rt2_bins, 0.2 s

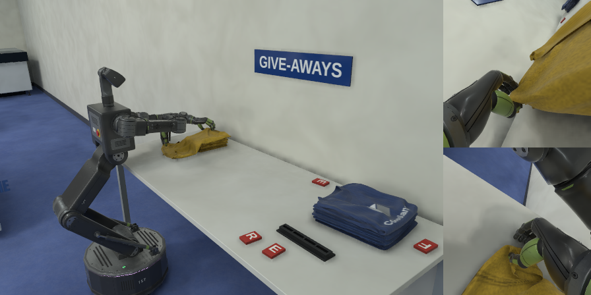R 429 189 16, -1 -7 -100, 18 98 -7, 34, tips 15 22 124, 21 71 125, 4 72 125, -13 72 122, -27 74 110. L 746 102 64, 51 -35 -79, -41 71 -58, 15, tips 17 -41 119, 21 -68 124, 4 -74 124, -13 -79 122, -28 -82 109. Base. Camera -568 -2020 828, 52 78 -34, 83 -56 -3

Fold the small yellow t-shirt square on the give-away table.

0 128 128 128 128 128 128 160 128 128 128 128 128 128 128 128 128 128 128 128 128 128 128 127 129 129 131 130 128 128 128 138 130 128 124 129 128 127 129 128 128 128 128 128 128 128 128 128
